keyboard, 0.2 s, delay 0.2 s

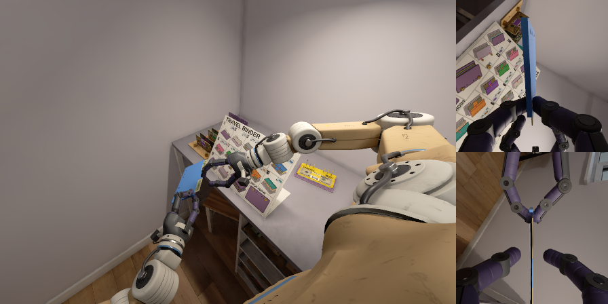R -62 415 371, -85 52 -1, -52 -85 12, 24, tips 0 -21 146, 0 20 146. L -113 441 332, 13 8 99, -52 -84 13, 0, tips 0 6 144, 0 -6 145. Base. Head -40 39. Camera 669, 0 63 77, 100 0 0

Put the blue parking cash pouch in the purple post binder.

R> a9 f5 i1 q1 x9 thumb 0 3 0 index 0 -2 1
